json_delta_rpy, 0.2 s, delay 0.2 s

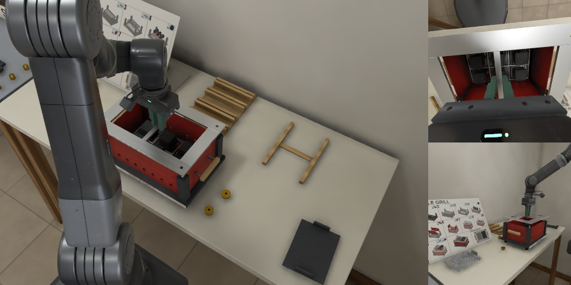R 430 155 172, 0 0 -100, -1 100 0, 12. Base. Camera -95 -343 984, 53 33 -78, 55 -84 2

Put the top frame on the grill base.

{"arm": {"position": {"x": 0.4, "y": -0.7, "z": -0.1}, "grip": 0.00}}
